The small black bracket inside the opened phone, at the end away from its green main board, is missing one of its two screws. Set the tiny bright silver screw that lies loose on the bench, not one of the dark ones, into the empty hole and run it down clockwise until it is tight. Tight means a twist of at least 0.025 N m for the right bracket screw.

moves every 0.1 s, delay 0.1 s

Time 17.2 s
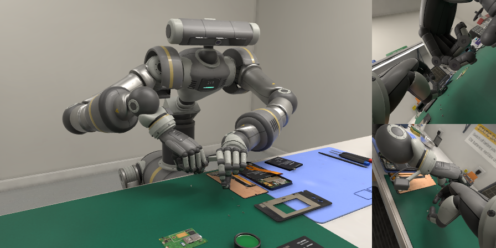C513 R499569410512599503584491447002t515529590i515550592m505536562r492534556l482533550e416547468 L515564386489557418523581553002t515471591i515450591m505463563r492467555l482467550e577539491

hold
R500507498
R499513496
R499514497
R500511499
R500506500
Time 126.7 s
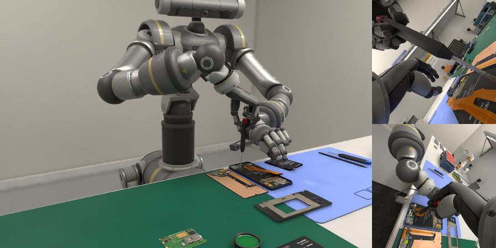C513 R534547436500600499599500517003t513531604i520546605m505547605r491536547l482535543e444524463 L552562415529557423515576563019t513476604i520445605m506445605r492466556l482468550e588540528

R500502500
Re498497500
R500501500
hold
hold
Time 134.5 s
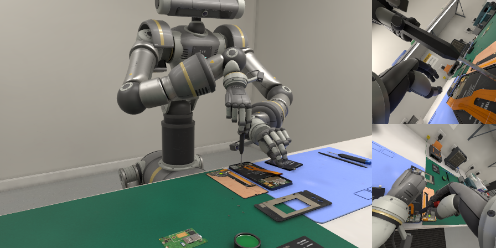C513 R533548435500600499495499400003t512531604i520546605m505547605r491536547l482535543e458532465 L552562415530557423515576563019t513476604i520445605m506445605r492466556l482468550e587540528

R501501500500526500500e510456481
R498501498500517500500e504464486
R498501499500507500500t502508497i498495498m500496498
Rt502506498i499496499m500497498
Rt502507497m500496498
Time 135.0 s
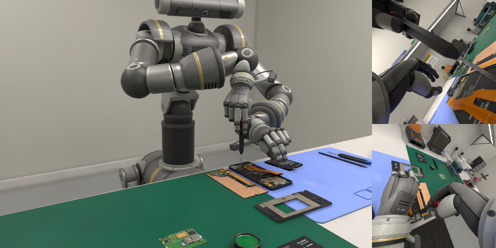C513 R533548435500600499465499406003t512531604i520546605m505547605r491536547l482535543e462519459 L552562415530557423515576563019t513476604i520445605m506445605r492466556l482468550e587540528

Rt502509497i499494498
Rt502510497
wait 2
Rm500495498
hold
R501500500e499497499
R501499500500499500500e498493498
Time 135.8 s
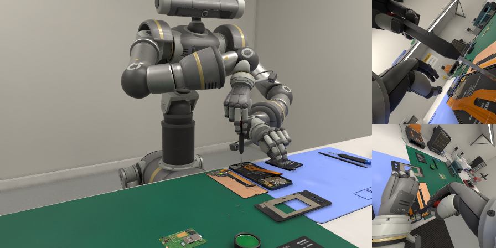C513 R533548435500600499465499406003t513531604i521546605m505547605r491536547l482535543e462519459 L552562415529557423515576563019t513476604i520445605m506445605r492466556l482468550e587540528

R500498499500494500500e494489497
R500498499500488500500
R501498499500475500500
R502499499500463500500e469491499
R501499500500457500500
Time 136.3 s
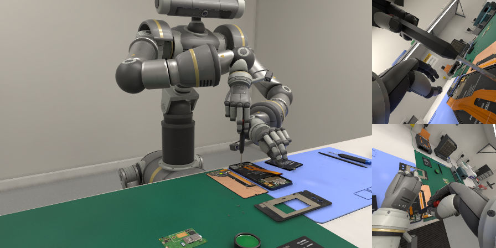C513 R533548435500600499484499401003t513531604i521546605m505547605r491536547l482535543e457515458 L552562415529557423515576563019t513476604i520445605m506445605r492466556l482468550e587540528

R501499500500455500500
R501500501500455500500
R500500501500456500500
R501500501500456500500
R501500500500455500500
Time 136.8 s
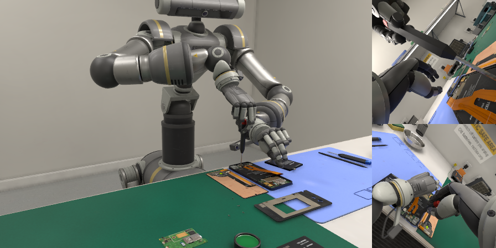C513 R534547435500600499561500421003t513531604i521546605m505547605r491536547l482535543e440511460 L552562415529557423515576563019t513476604i520445605m506445605r492466556l482468550e588540528

R501500500500455500500
R500500500500456500500
R500500501499456500500
R501500501499457500500
R500500501500471500500
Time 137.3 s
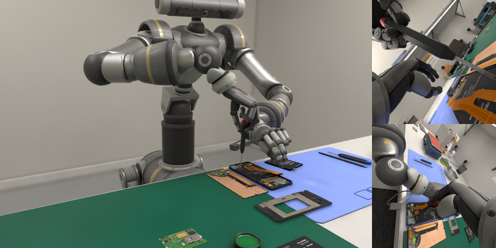C513 R534547435500600499600500491003t513531604i521546605m505547605r491536547l482535543e437510461 L552562415529557423515576563019t513476604i520445605m506445605r492466556l482468550e587540528

hold
R500500501500498500500
R500500501
hold
hold
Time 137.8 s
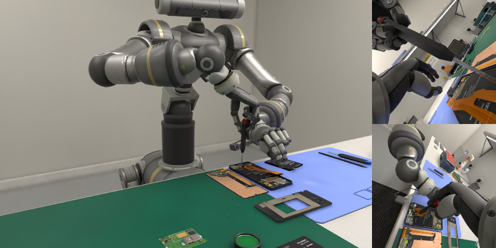C513 R534547436500600499599500517003t513531604i521546605m505547605r491536547l482535543e440511460 L552562415529557423515576563019t513476604i520445605m506445605r492466556l482468550e587540528

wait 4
R500501501t503509497i498494498
R500502501
R500502500
R500502500
hold
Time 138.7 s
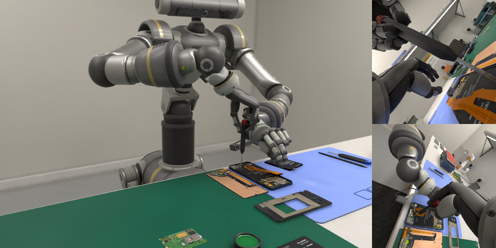C513 R534548436500600499599500517003t514531604i521546606m505546605r491536547l482535543e440511460 L552562415530557423515576563019t513476604i520445605m506445605r492466556l482468550e587540528

R500501500
hold
hold
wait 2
Rt500509497i498493497m500497499
hold
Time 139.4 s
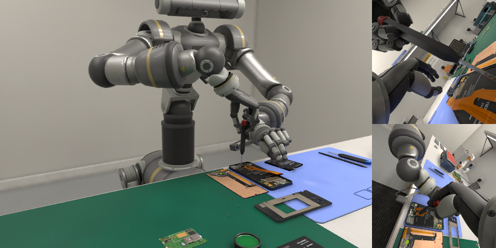C513 R534548436500600499599500517003t514531604i521546606m505546605r491536547l482535543e440511460 L552562415529557423515576563019t513476604i520445605m506445605r492466556l482468550e587540528

hold
hold
R500498500
R500496500
R500497501
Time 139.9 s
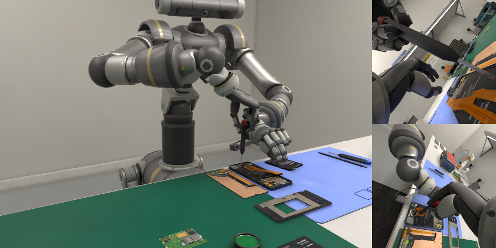C513 R534548436500600499599500517003t513531604i521546605m505547605r491536547l482535543e440511460 L552562415529557423515576563019t513476604i520445605m506445605r492466556l482468550e587540528

R500499502
R500501502
hold
R500501500
hold
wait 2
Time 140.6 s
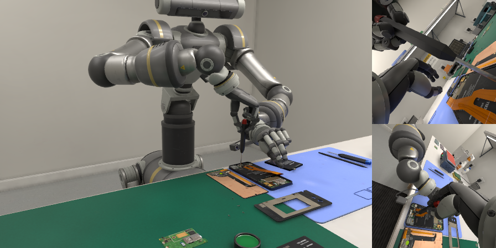C513 R534548436500600499599500517003t513531604i521546605m505547605r491536547l482535543e440511460 L552562415529557423515576563019t513476604i520445605m506445605r492466556l482468550e587540528

hold
hold
hold
hold
R500500498
R500500497
hold
hold
R500500500
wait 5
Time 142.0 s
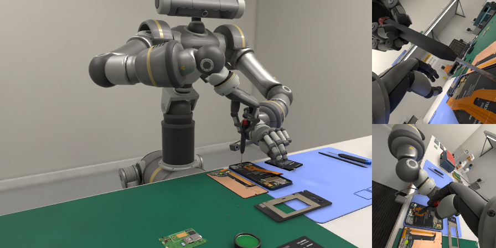C513 R534548436500600499599500517003t513531604i521546605m505547605r491536547l482535543e440511460 L552562415529557423515576563019t513476604i520445605m506445605r492466556l482468550e587540528

hold
hold
hold
hold
R501501501
hold
R500501500
hold
R500501500m500496497
R500501500
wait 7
R500501499500508500500
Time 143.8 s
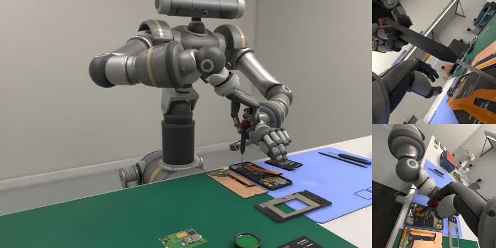C513 R534548436500600499599500517003t513531604i521546605m505547604r491536547l482535543e440511460 L552562415529557423515576563019t513476604i520445605m506445605r492466556l482468550e587540528

R499501499500515500500
R499501500500518500500e490495502
R500501499500519500500
R500501499500519500500
R500501499500517499500
